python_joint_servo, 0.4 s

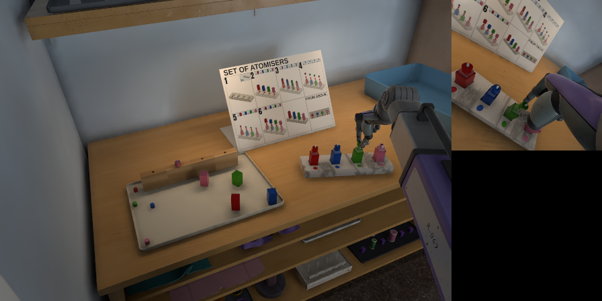R joints 50 98 110 6 -60 -11, 525 -510 903, 1 -2 -100, 77 -64 2, 0, tips 15 35 121, 16 62 122, 7 33 70, -8 29 64, -17 31 56. Torso joints 522. Base. Camera 170 331 1466, 63 -52 -57, -66 -75 -5
arm.servo_j([0.867, 1.706, 0.110, 0.113, -1.048, -0.196])
arm.gripper.move(0.000)
arm.move_thumb(0.015, 0.035, 0.121)
arm.move_index(0.016, 0.062, 0.122)
arm.move_middle(0.007, 0.033, 0.070)
arm.move_ring(-0.008, 0.029, 0.064)
arm.move_little(-0.017, 0.031, 0.056)
torso.move(0.522)
base.move(0.000, 0.000, 0.000)

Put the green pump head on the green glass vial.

arm.servo_j([0.868, 1.700, 0.109, 0.114, -1.041, -0.197])
arm.move_thumb(0.016, 0.043, 0.118)
arm.move_index(0.017, 0.054, 0.120)
arm.move_middle(0.007, 0.032, 0.071)
arm.move_ring(-0.008, 0.029, 0.063)
arm.move_little(-0.016, 0.031, 0.057)
